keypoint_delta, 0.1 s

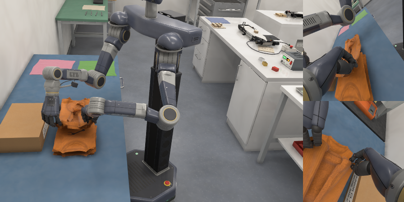R -396 805 1074, -1 98 18, 7 18 -98, 0, tips 16 49 121, 30 55 125, 4 57 126, -13 50 122, -28 53 110. L -224 806 1098, -7 98 16, 39 18 -90, 0, tips 13 -57 117, 21 -44 121, 4 -61 127, -13 -50 122, -27 -52 109. Base. Camera 1727, 4 52 85, 100 -7 0

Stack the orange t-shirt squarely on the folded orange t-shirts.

R503513480500500498500499498t505529482i490483491m501487494r500500500l500500500 L500512479501500500501500500t506482488i498508495m501517492r500500500l500500500 B500500500
